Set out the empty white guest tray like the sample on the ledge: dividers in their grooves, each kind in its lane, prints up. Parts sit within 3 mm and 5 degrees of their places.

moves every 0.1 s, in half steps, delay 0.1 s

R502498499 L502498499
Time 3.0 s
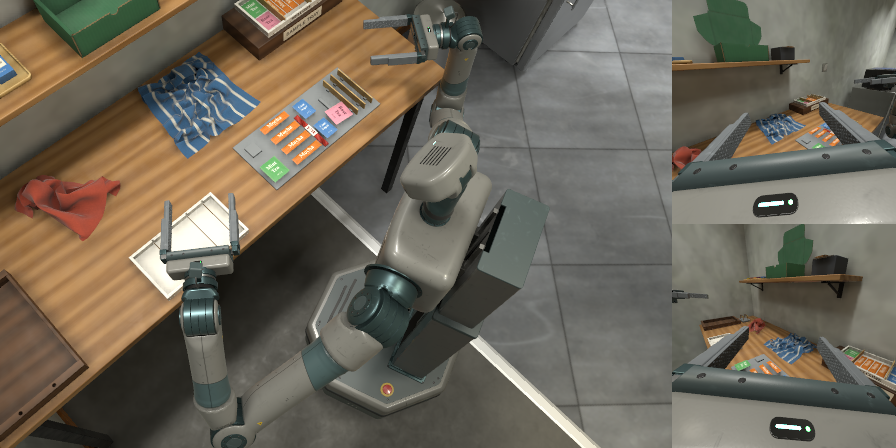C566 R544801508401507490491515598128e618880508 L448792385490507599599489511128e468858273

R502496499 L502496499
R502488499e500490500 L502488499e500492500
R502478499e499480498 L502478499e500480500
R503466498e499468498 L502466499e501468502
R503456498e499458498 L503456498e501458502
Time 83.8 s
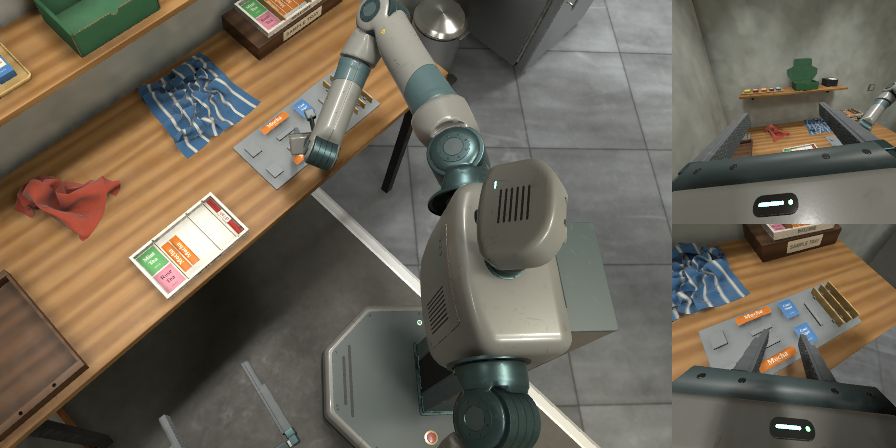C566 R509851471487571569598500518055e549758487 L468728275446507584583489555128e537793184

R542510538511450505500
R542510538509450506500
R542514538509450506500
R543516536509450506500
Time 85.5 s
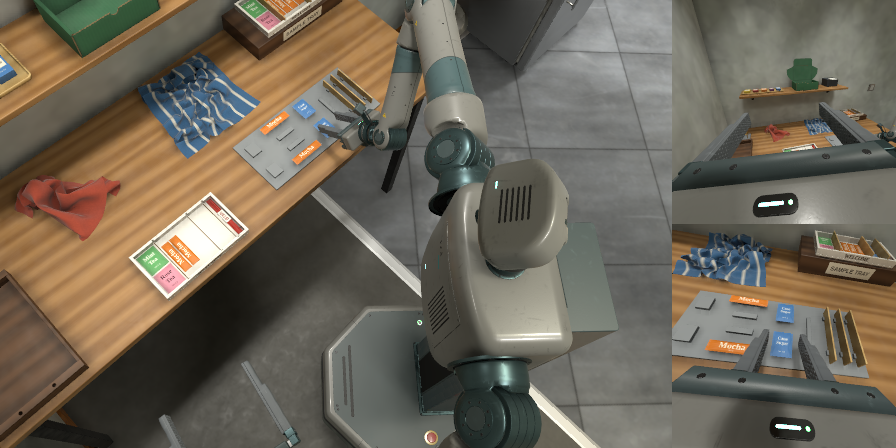C566 R522861485444562556571500571055e574749492 L468728275446507584583489555128e537793184

R493534510
R495528506
R498518504
hold
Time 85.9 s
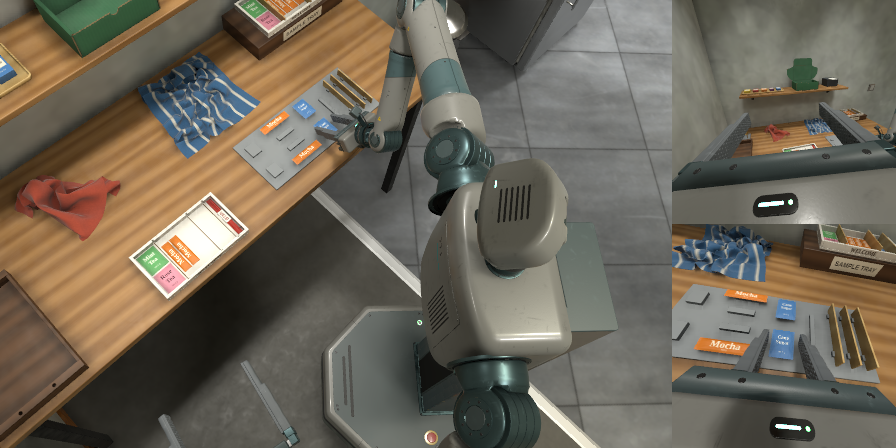C566 R520867487444562555570500571055e570753492 L468728275446508584583489555128e537793184

R502502499
R502500499500500500497
hold
hold
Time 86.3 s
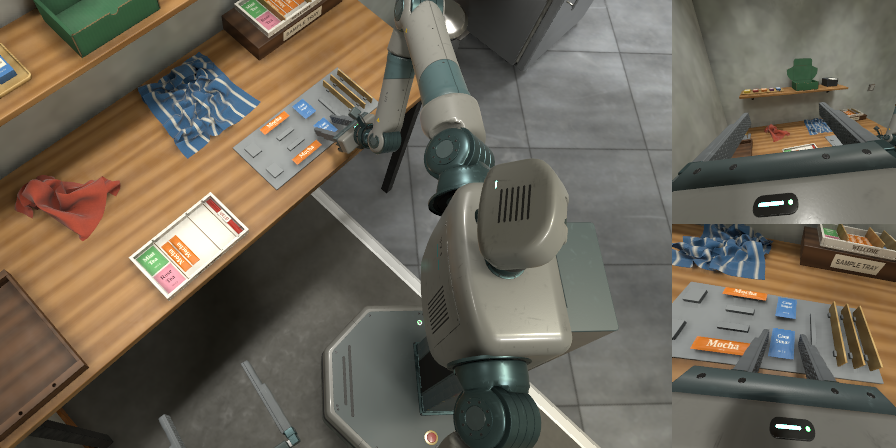C566 R520869487444562556570499571052e569754492 L468728275446507584583489555128e537793184

R502498499500500500497
hold
R502498499500500500497
hold
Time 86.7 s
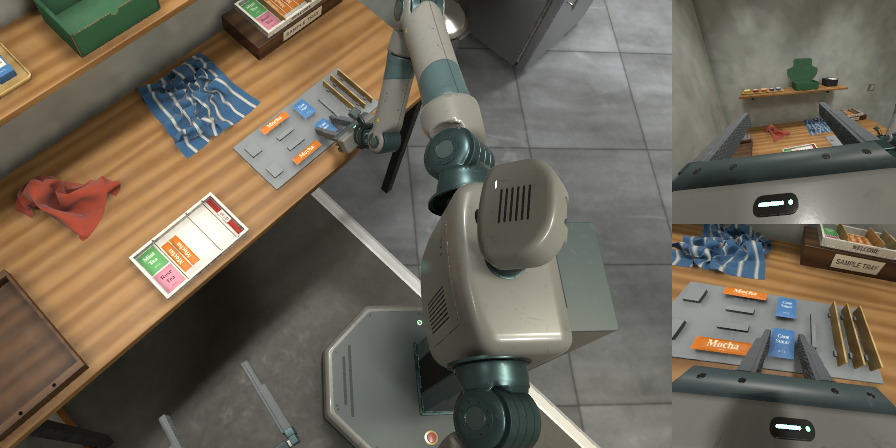C566 R520869487444562555570499571049e569754492 L468728275446507584583489555128e537793184

R502498499500500500497
hold
R502498499501500502497
hold
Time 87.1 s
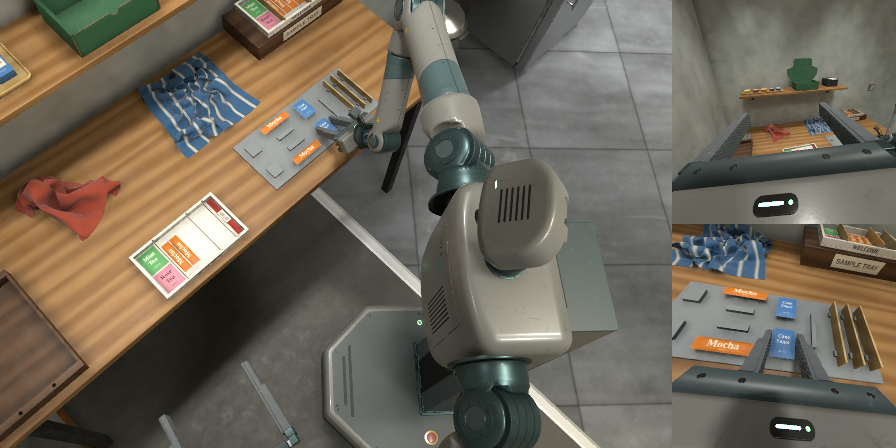C566 R520869487444562555570499571044e569754492 L468728275446507584583489555128e537793184

hold
hold
hold
R498472497
R489448488
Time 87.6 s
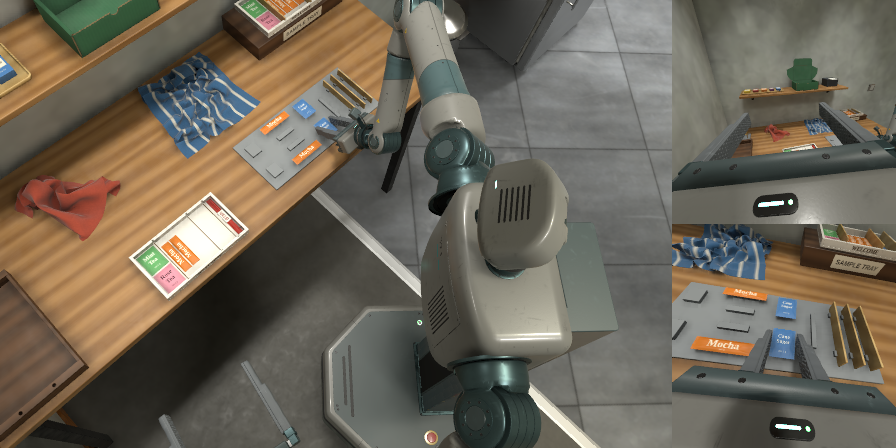C566 R520869487444561556570499571044e569755491 L468728275446507584583489555128e537793184

R467426467
R443420445
R418426424
R405438413
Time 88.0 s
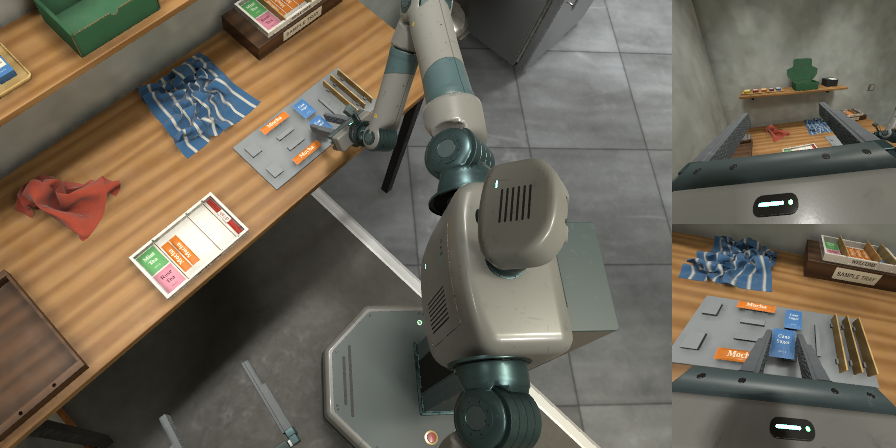C566 R513857480444561556570499571044e572750492 L468728275446507584583489555128e537794184

R395452406
R393462402
R391472401
R391478396
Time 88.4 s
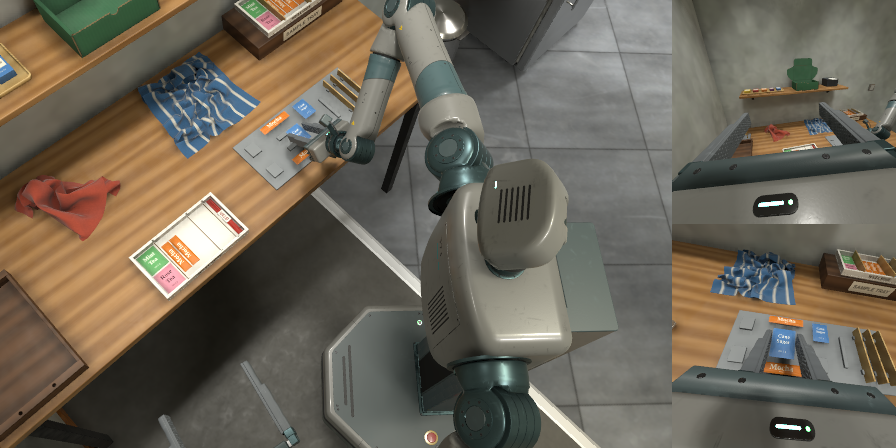C566 R498851467444562556570499571044e563755491 L468728275446508584583489555128e537794184

R389484397
R389488397498500501500
R389492397
R389496397
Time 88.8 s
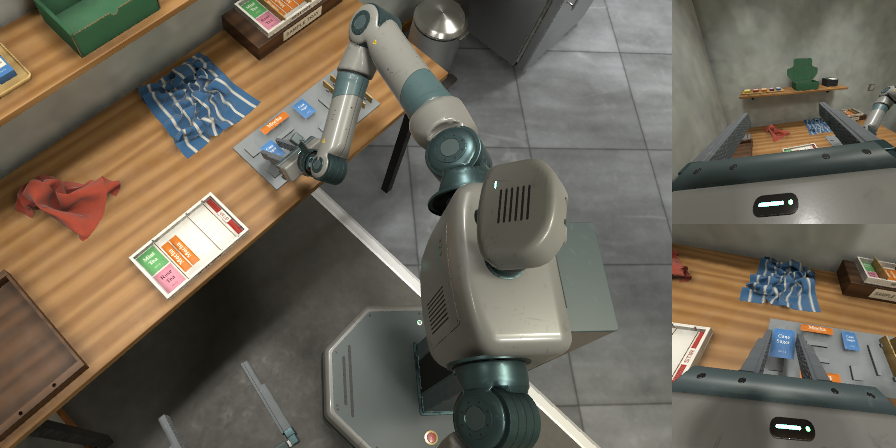C566 R478849449444562556571500571044e540766482 L468728275446508584583489555128e537793184

R389502397
R389508397
R391514396
R392518398
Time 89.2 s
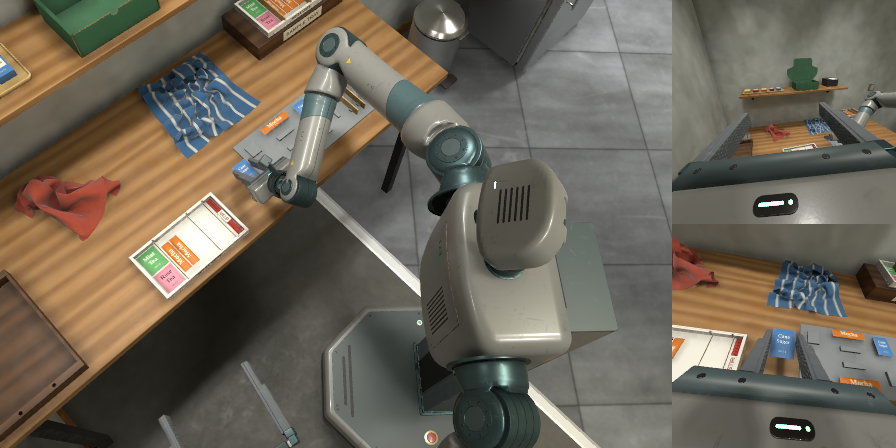C566 R460850433444562556571500571044e522774470 L468728275446508584583489555128e537793184

R393526400
R397534404e409536401
R409544415
R426550428
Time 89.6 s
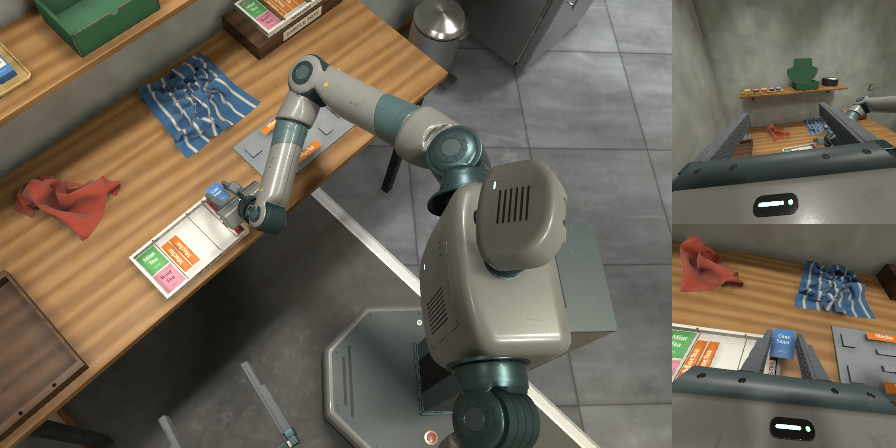C566 R445854420444562556571500571044e511780458 L468728275446508584583489555128e537793184

R449552450
R469548468
R487534485
R495518494
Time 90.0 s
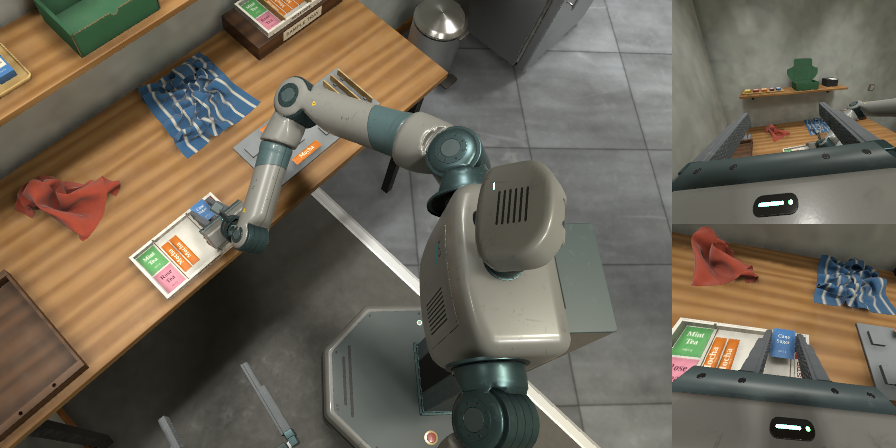C566 R436863412444562556571500571044e503786446 L468728275446507584583489555128e537793184

hold
hold
hold
hold
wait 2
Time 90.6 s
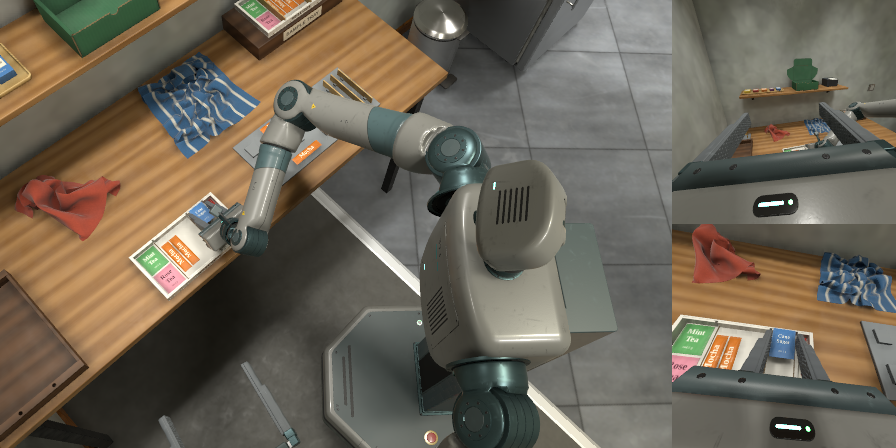C566 R436864411444562555570500571044e503786445 L468728275446507584583489555128e537793184

hold
R502514499
R503528498500498500500
R503540498
R503538498
R502528499
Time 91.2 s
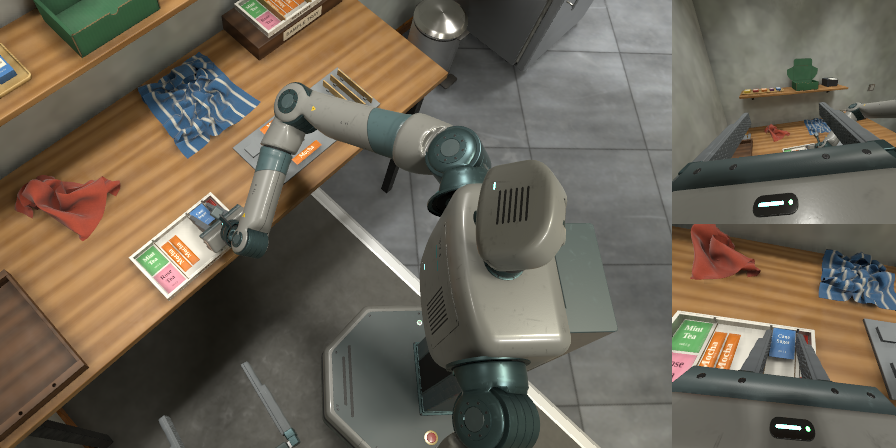C566 R436868411444562555570500571044e503789444 L468728275446507584583489555128e537793184

R503514500500500500504
hold
R503500500
hold
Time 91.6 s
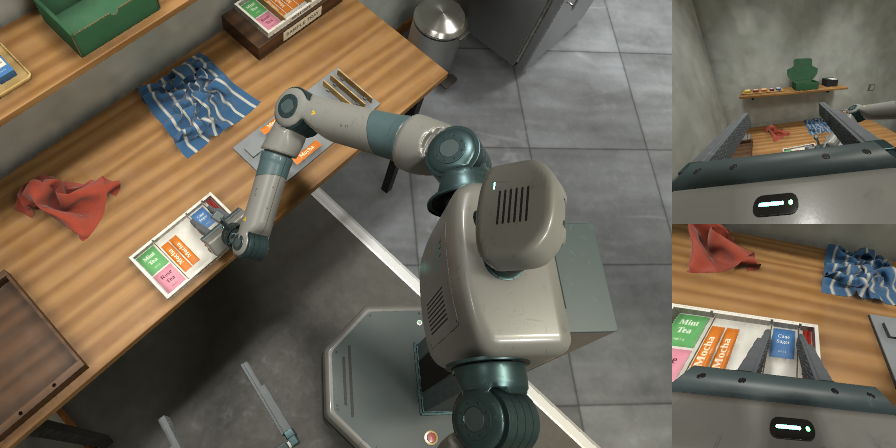C566 R436871411444562555570500571048e503790443 L468728275446507584583489555128e537793184

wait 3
R501480502
R504458505
R512434516
R525422531
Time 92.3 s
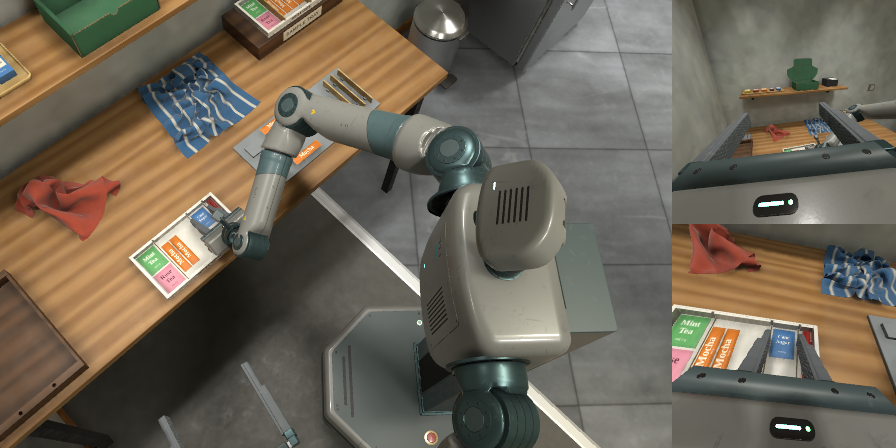C566 R436868411444562555570500572048e503788445 L468728275446507584583489555128e537793184

R545422556499500498500
R563428580499500498507
R576440598e567444597
R583452608499502498500e579442599
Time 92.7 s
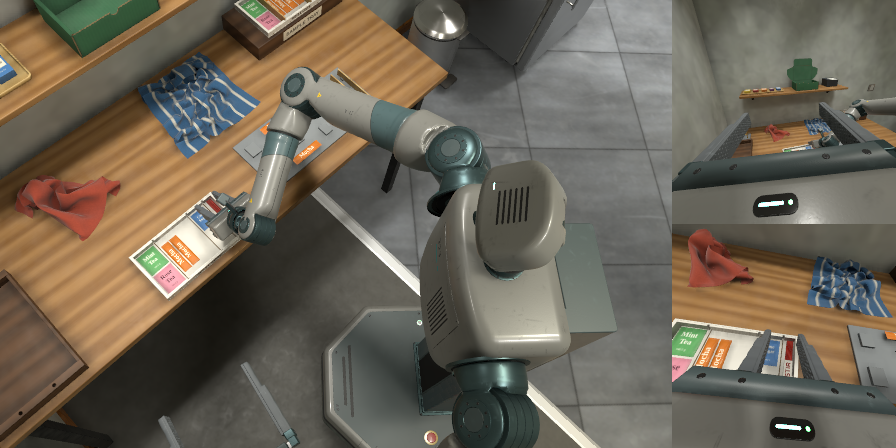C566 R443856420444562554570500572055e510780458 L468728275446507584583489555128e537793184

R588464612499502498500
R589472613
R592478614499502498500
R592482614
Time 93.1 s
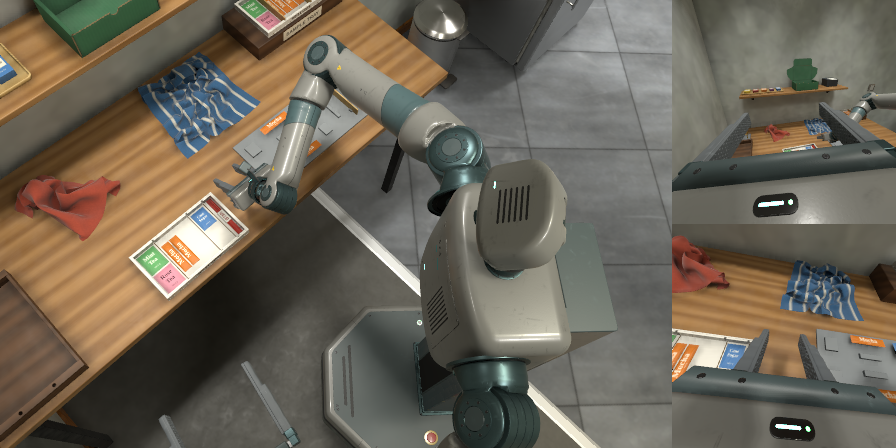C566 R456850437445563554570500571055e526771474 L468728275446507584583489555128e537793184

R592486614499500498500
R592490614499500498500
R590492615499500498500
R592496614498502497500
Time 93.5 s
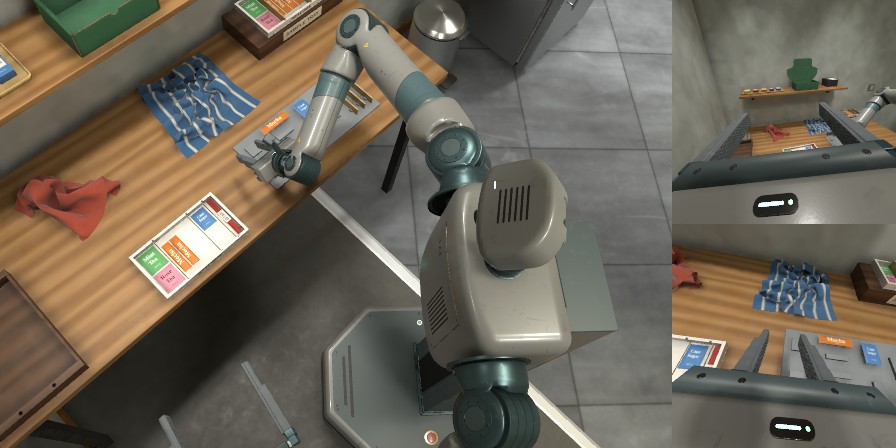C566 R469849453445564554570500571055e540765483 L468728275446507584583489555128e537794184

R592500614
R592502614
R592508614499500498500
R592510614499500498500
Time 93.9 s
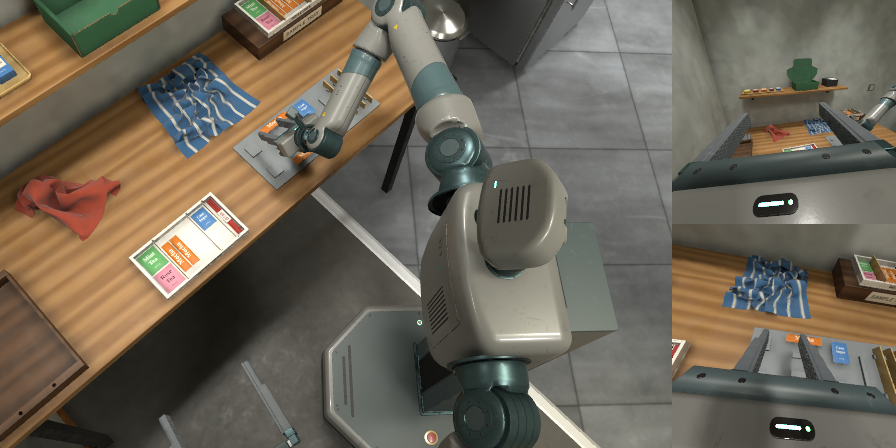C566 R483849471447565554571500571055e560755490 L468728275446507584583489555128e537794184

R591518612
R588522609499500498500
R579530596
R567536582499500498500
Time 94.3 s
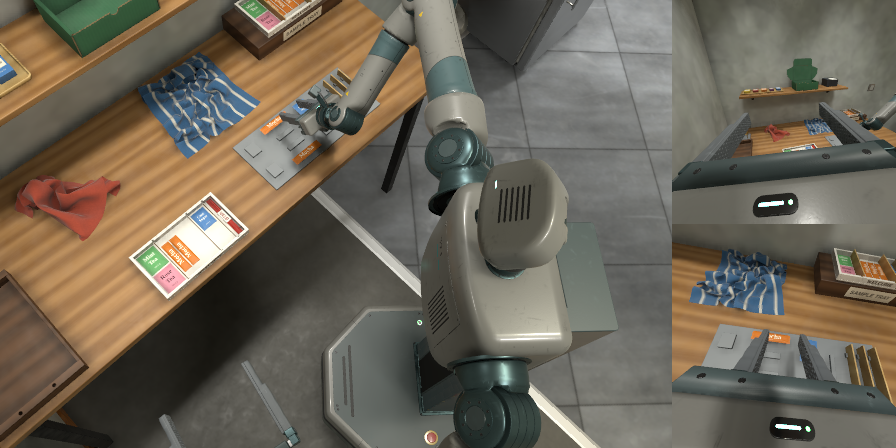C566 R496852489447566553571500571055e575745493 L468728275446507584583489555128e537794184

R548538559
R532538538499502498500
R518526519
hold
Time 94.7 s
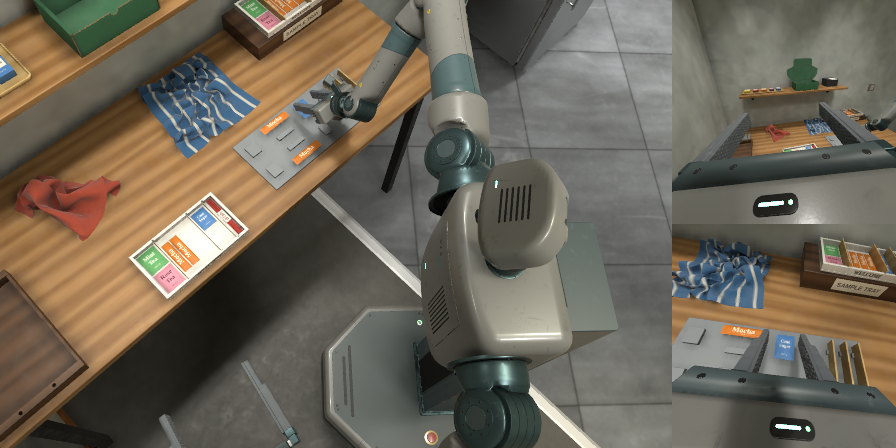C566 R505858501447567553571500571055e579743493 L468728275446507584583489555128e537794184

R507504503500500500500
hold
hold
hold
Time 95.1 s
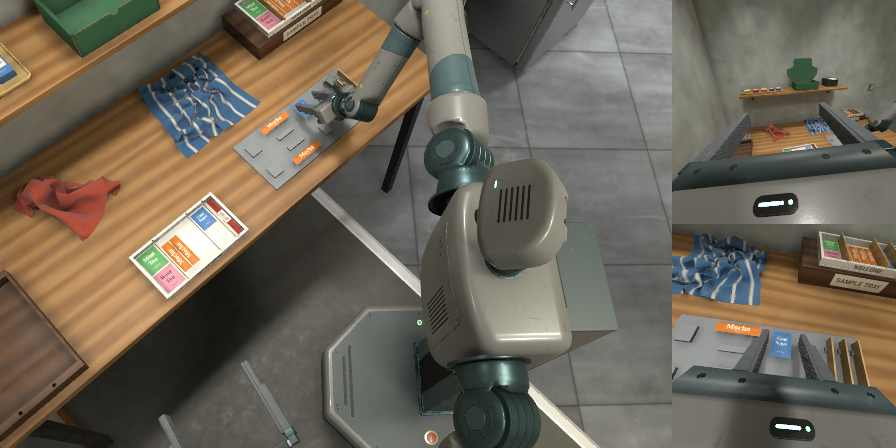C566 R506860502448567553571500571055e579743493 L468728275446507584583489555128e537793184

R494520505
R489540508
R487550509
R489546508
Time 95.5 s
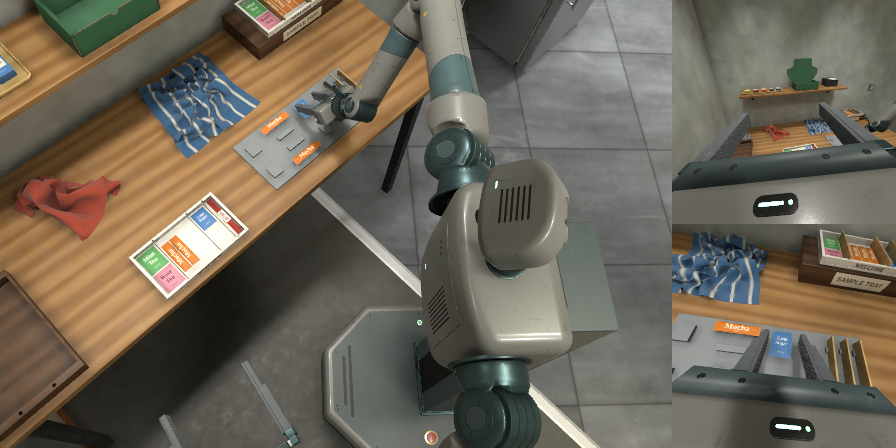C566 R505862502448567553571500571055e577745493 L468728275446507584583489555128e537793184

R495530506
hold
hold
R503498498500500500497
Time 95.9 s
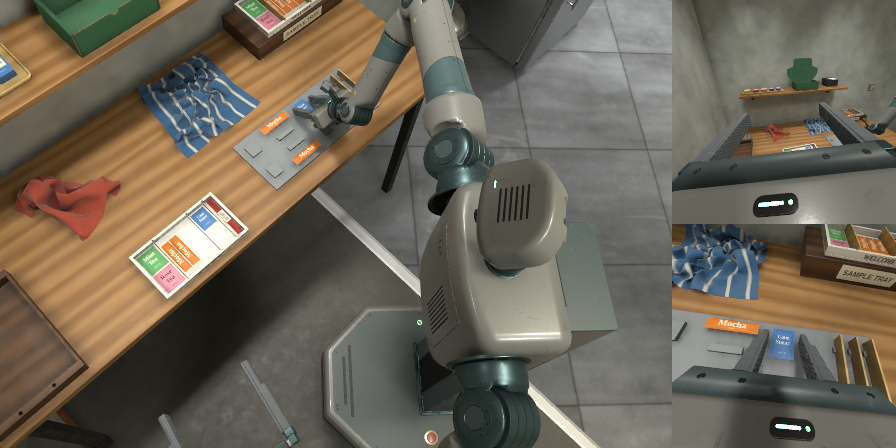C566 R504868504448567553571500571055e573749492 L468728275446508584583489555128e537793184

R502498499
R502498499500500500497
hold
R502498499500500500497
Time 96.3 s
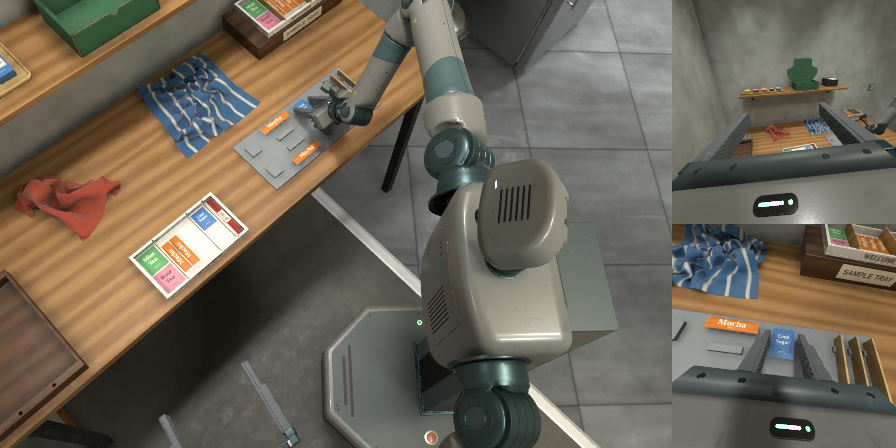C566 R504869504448567552571500571049e573749492 L468728275446507584583489555128e537793184

hold
R502498499500500500497
hold
R502498499500500500497
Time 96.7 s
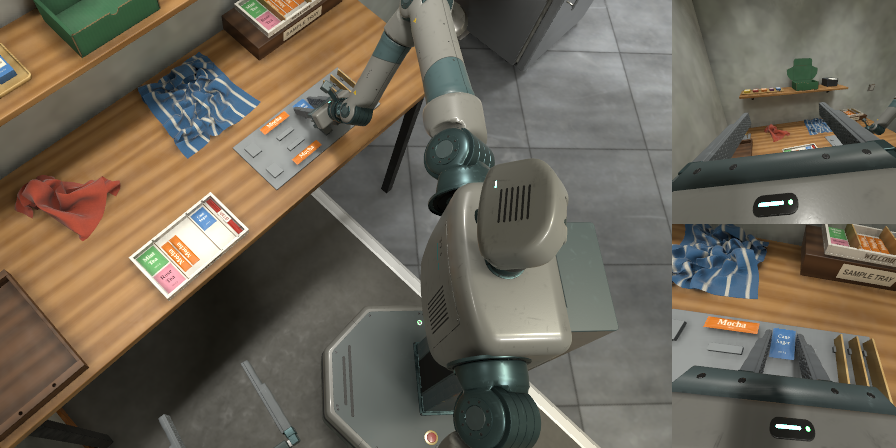C566 R504869504448567552571500571044e573749492 L468728275446507584583489555128e537793184

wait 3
R498474494
R495448486
R483424463496500498500
R469414436495500496500
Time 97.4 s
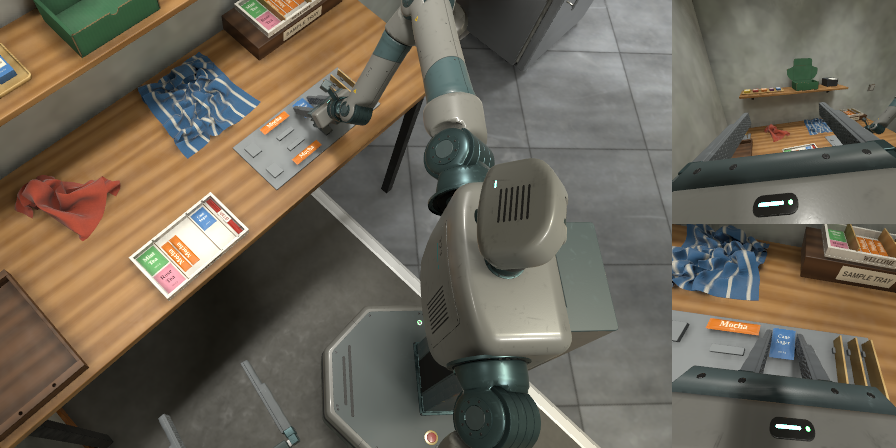C566 R503866503448567552571500571044e574747493 L468728275446508584583489555128e537794184

R453422408493500493500
R443434391491500491500
R438448380491500491500
R434460375491498491500
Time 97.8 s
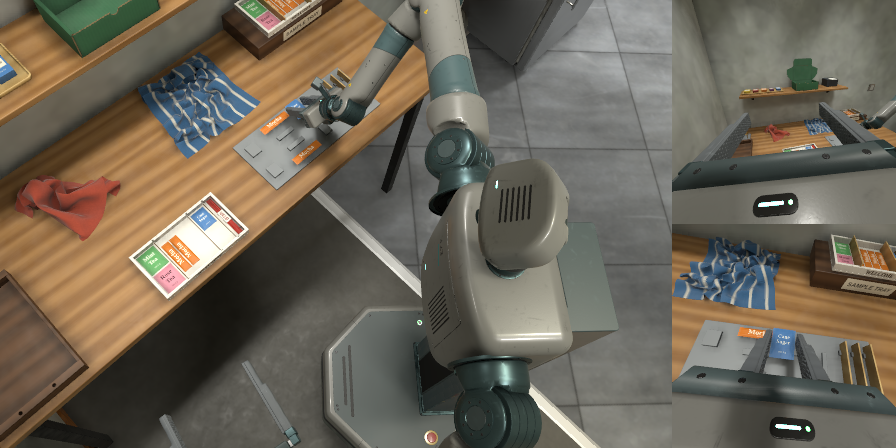C566 R496853489451571550571500570044e575745493 L468728275446507584583489555128e537794184

R435468372493498493500
R434474370493498493500e402548484
R432480369
R431484367496500495500
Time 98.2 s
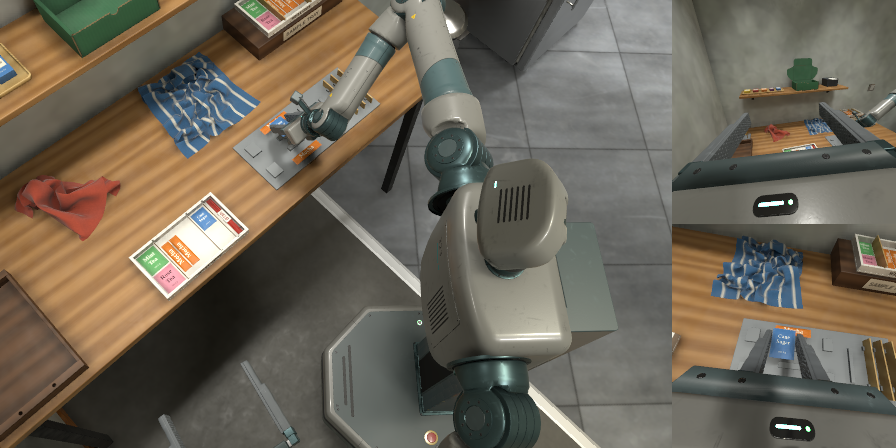C566 R487849471453575547571500571044e566750492 L468728275446508584583489555128e537793184

R429488364
R431494367
R432498369501500502500
R435502369502500503500
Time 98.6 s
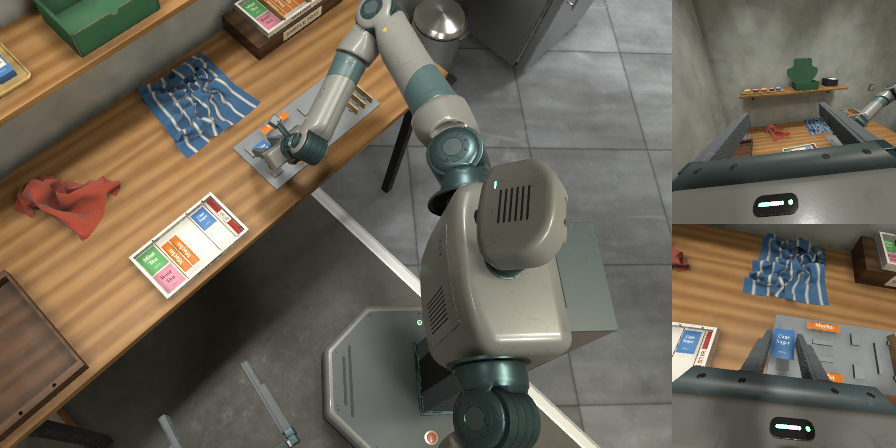C566 R474847448455577545571500571044e540761483 L468728275446508584583489555128e537793184

R435506369504498505500e364560413
R435510369505498506500
R435516369507500507500
R435522372509500509500
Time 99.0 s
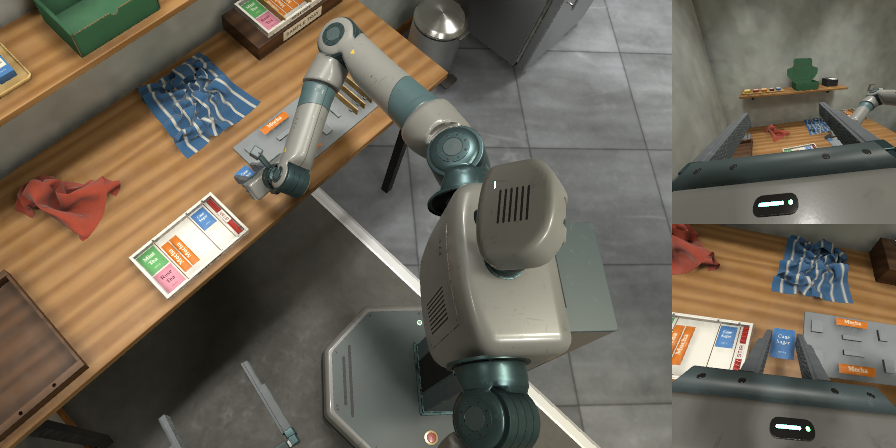C566 R465848430453575546570500571044e525768474 L468728275446508584583489555128e537793184

R437532375509500509500
R441540380508500511500
R450550396507500510500
R461556415506498508500
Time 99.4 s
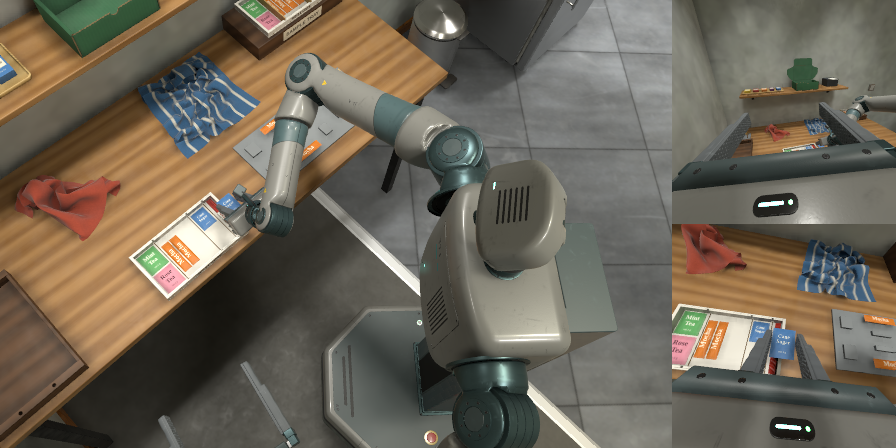C566 R453854408450570550571500571044e504782451 L468728275446508584583489555128e537793184

R473554443
R485550466502498503500
R493534483
R498518494
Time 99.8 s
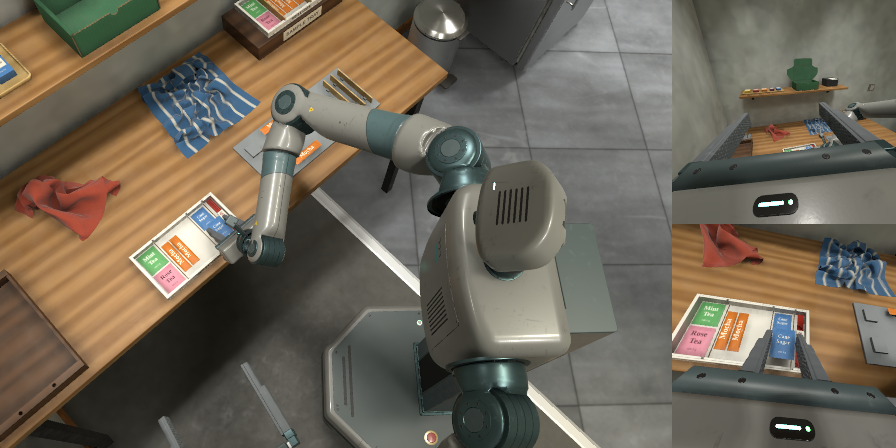C566 R449861399448568552570500571044e501787442 L468728275446507584583489555128e537793184

hold
hold
hold
hold
hold
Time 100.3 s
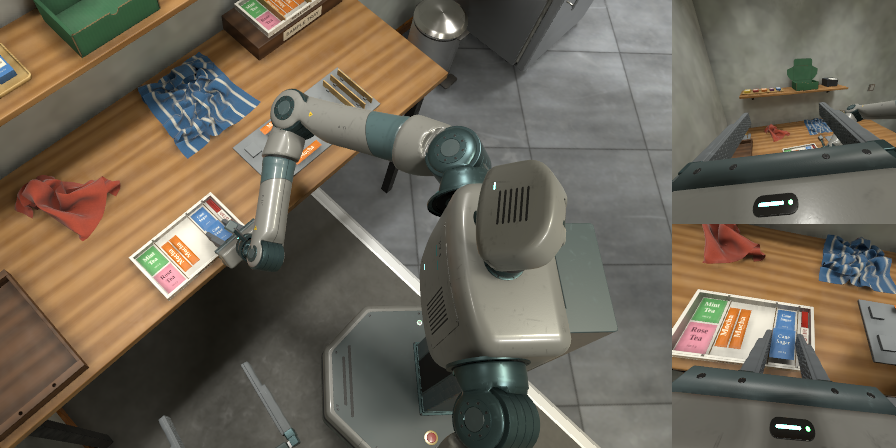C566 R448864398447567552570500571044e501789441 L468728275446507584583489555128e537793184

hold
R502498503
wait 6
R503514500
R504530502e499510488
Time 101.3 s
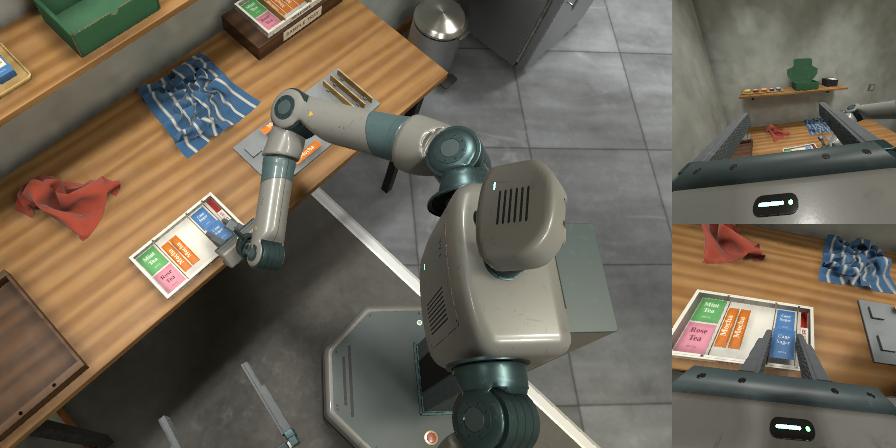C566 R448864398447567552570500571044e501789441 L468728275446507584583489555128e537793184

R504540502
R503538500501500502500
R501526502
R503514500500500500504
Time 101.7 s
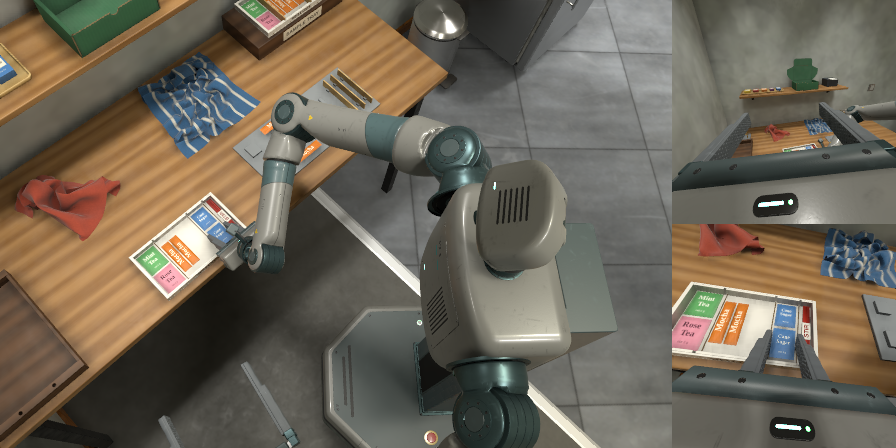C566 R448870398447567552570500571044e501791439 L468728275446507584583489555128e538793184

hold
R503502500
hold
hold
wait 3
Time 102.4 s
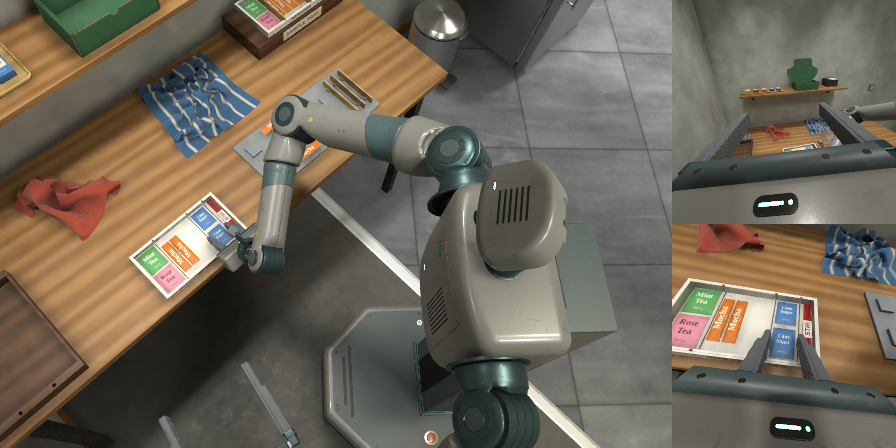C566 R448871399447567552570500571048e501792439 L468728275446507584583489555128e538793184

R503478500
R504458502
R511434512
R523422525496500498500
R543418550495500496500
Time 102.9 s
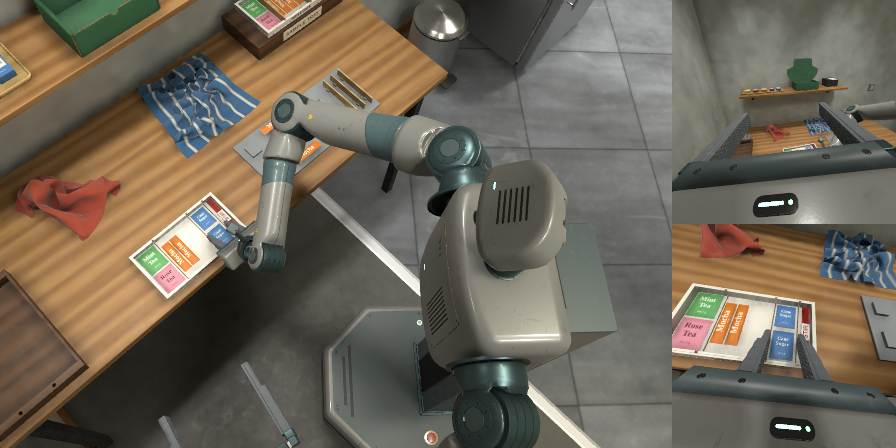C566 R449865399447567552570500571048e502788443 L468728275446507584583489555128e538793184

R566426571493500493540
R580438588491500491540
R590450598490502490540
R595462601491502491523
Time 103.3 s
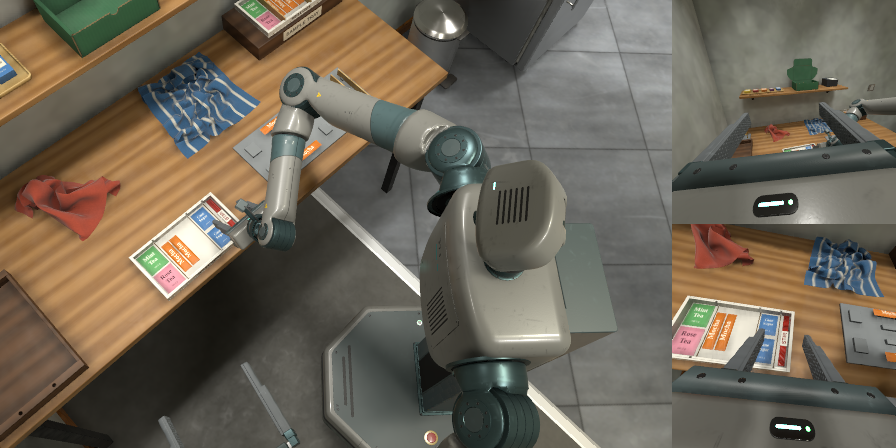C566 R459854410450571549570500572089e511779459 L468728275446507584583489555128e538793184

R596472603495502494500
R599482603
R599486603
R602492604e614452576
